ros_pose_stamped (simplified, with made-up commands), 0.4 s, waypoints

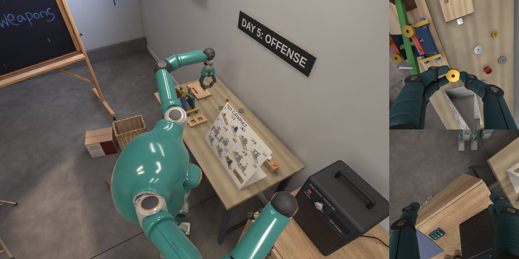R 453 -239 340, 0 0 -100, 0 100 0, 126, tips 0 -75 146, 12 74 147, -12 74 147. L 167 695 240, 0 -1 -100, 97 25 0, 17, tips 0 17 145, 12 -17 146, -12 -16 146. Base. Camera 242 -544 1204, -9 66 -75, 99 12 -1
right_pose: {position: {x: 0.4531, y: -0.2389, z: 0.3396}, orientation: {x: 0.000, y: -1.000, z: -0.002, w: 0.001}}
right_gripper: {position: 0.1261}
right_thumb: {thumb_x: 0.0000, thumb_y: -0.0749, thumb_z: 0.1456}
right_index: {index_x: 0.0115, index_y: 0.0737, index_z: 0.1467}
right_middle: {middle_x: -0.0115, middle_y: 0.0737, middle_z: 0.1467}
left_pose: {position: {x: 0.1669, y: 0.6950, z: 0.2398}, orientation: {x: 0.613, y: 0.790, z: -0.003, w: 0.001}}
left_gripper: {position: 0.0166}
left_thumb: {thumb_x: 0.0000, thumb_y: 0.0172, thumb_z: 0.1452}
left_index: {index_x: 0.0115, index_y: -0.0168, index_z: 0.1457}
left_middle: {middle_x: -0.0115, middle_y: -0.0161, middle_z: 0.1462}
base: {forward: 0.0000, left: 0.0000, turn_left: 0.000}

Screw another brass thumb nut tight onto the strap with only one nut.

right_pose: {position: {x: 0.4532, y: -0.2391, z: 0.3380}, orientation: {x: 0.000, y: -1.000, z: 0.000, w: 0.001}}
right_middle: {middle_x: -0.0115, middle_y: 0.0736, middle_z: 0.1468}
left_pose: {position: {x: 0.1201, y: 0.7033, z: 0.2435}, orientation: {x: 0.612, y: 0.790, z: -0.003, w: -0.002}}
left_gripper: {position: 0.0017}
left_thumb: {thumb_x: 0.0000, thumb_y: 0.0066, thumb_z: 0.1415}
left_index: {index_x: 0.0115, index_y: -0.0098, index_z: 0.1432}
left_middle: {middle_x: -0.0115, middle_y: -0.0082, middle_z: 0.1433}
base: {forward: 0.0002, left: 0.0004, turn_left: 0.000}
